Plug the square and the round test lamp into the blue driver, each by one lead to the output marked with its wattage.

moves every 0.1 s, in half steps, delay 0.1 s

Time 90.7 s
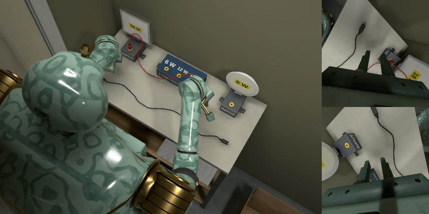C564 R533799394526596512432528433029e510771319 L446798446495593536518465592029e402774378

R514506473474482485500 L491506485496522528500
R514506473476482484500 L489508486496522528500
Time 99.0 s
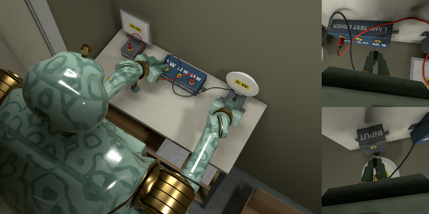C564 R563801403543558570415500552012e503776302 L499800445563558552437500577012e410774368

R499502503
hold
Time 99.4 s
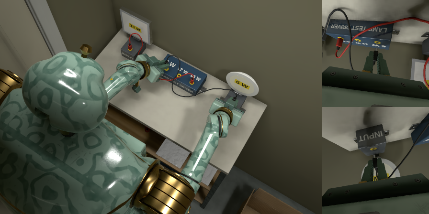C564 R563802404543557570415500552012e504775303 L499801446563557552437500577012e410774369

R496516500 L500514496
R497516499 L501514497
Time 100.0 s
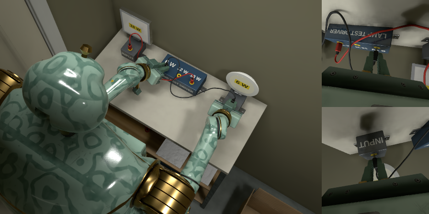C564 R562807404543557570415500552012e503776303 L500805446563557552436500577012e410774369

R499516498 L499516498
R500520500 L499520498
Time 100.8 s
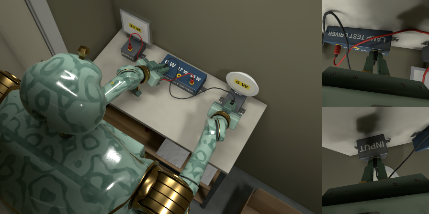C564 R562809404544555571415500552012e504775303 L500808446564555553436500577012e410774370

R500508500 L501508497
R500502500 L499502498
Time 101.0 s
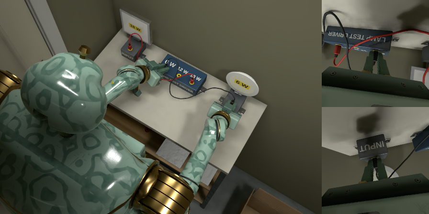C564 R562809404543556571415500552012e503776303 L500808446564556553436500577012e410774369

R500496500 L499496498
hold
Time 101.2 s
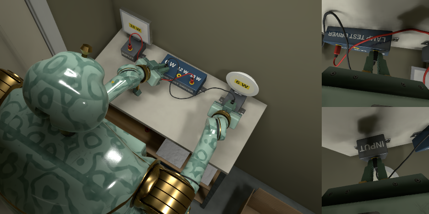C564 R562809404543557570415500552012e503776303 L500808446563557552436500577012e410774369

hold
R499496498500500500533 L499496498500500500533
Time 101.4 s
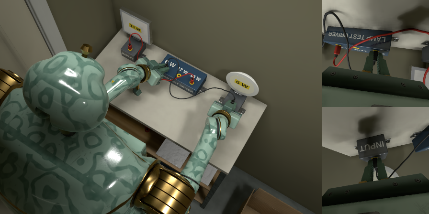C564 R562809404543558570415500552012e503776303 L500808446563558552436500577012e410774369

hold
hold
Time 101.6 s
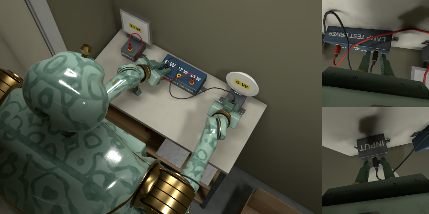C564 R563808404543558570415500552044e503776303 L500807446563557552436500577041e410774369

hold
R499498498 L498498497
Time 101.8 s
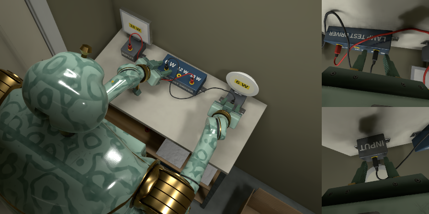C564 R562808404543558570415500552045e503776303 L499807445563558552436500577045e410774369

R493490488 L488488488
R483478473 L476476480
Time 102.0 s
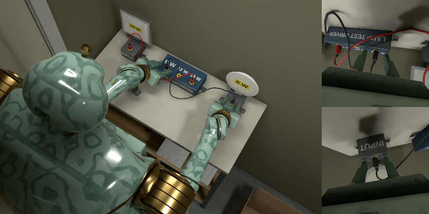C564 R562808403543558570415500552045e503776302 L499806444563558552437500577045e409775368

R472460454 L458462467
R463446440 L446448458
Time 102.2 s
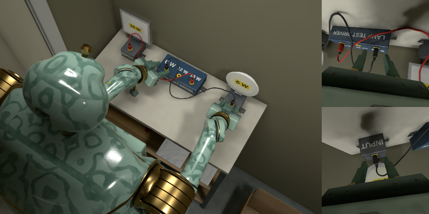C564 R560805400543558570415500552045e502776300 L496804442563558552437500577045e408775367

R461438432 L440438452
R461438432 L439436451
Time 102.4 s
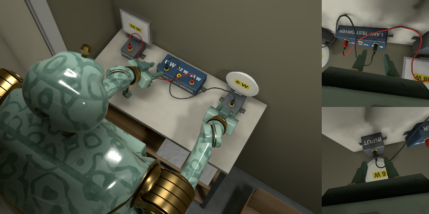C564 R556798393542558570415500552045e498776294 L489797437563558552437500577045e403776361

R468448444e472494451 L450446460
R477460463e482494467 L466460472
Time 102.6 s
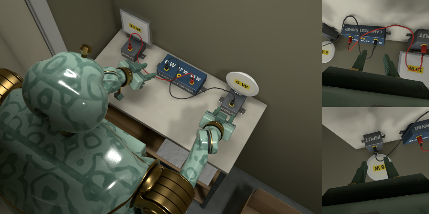C564 R551791385542558570415500552045e492776286 L482789431563557552437500577045e396776354

R488478481e491498485 L484480486
Re497500495 L495494496
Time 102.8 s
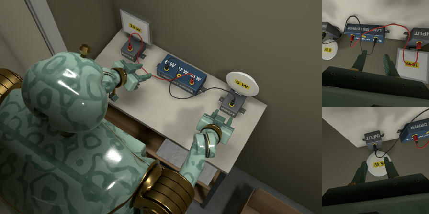C564 R549788383542558570415500552045e491775284 L480787429563557552437500577045e395776353

hold
hold
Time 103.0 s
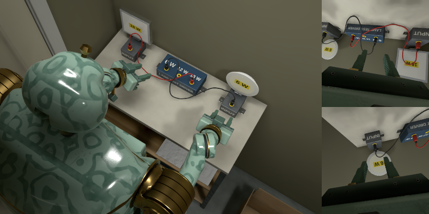C564 R549788382542558570415500552045e491775284 L479787429563558552437500577045e395776352

hold
hold
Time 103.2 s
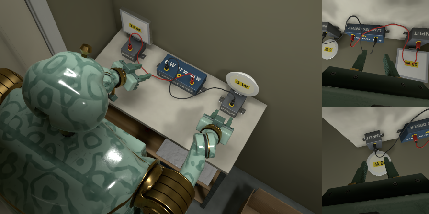C564 R549788382542558570415500552045e491775284 L479787429563558552437500577045e395776352

hold
hold
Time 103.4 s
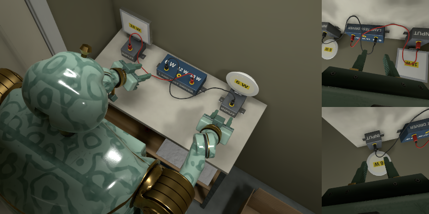C564 R549788382542558570415500552045e491775284 L479787429563558552437500577045e395776352

hold
hold
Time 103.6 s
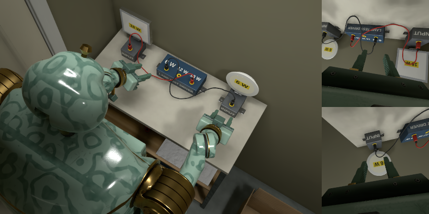C564 R549788382542558570415500552045e491775284 L479787429563558552437500577045e395776352

hold
hold
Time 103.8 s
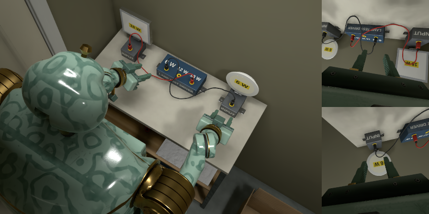C564 R549788382542558570415500552045e491775284 L479787429563558552437500577045e395776352

done
